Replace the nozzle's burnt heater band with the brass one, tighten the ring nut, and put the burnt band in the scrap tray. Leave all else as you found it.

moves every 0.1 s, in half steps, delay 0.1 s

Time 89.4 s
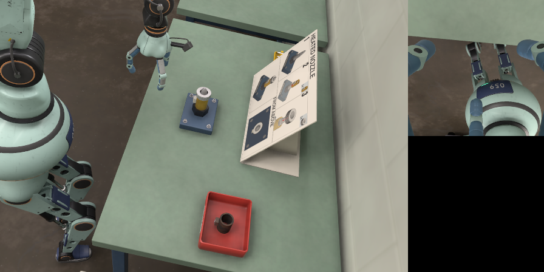C551 R491699467501600501443501418100t500442647i550529647m450529647e418591453

hold
hold
hold
hold
hold
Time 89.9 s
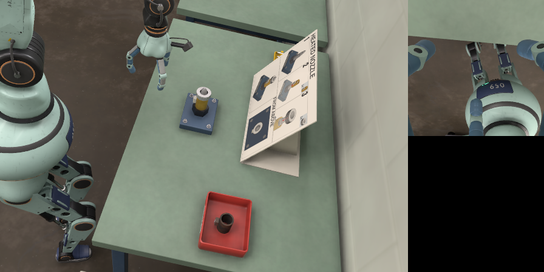C551 R491699467500600501443501418100t500442647i550529647m450529647e419591453

hold
hold
hold
hold
hold
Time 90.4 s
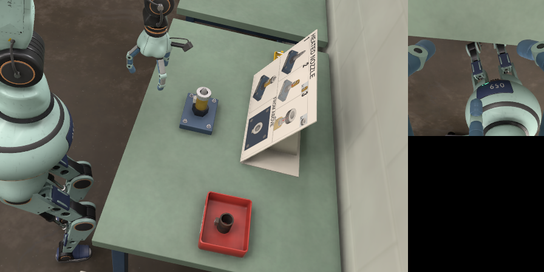C551 R491699467500600501443501418100t500442647i550529647m450529647e419591453

done
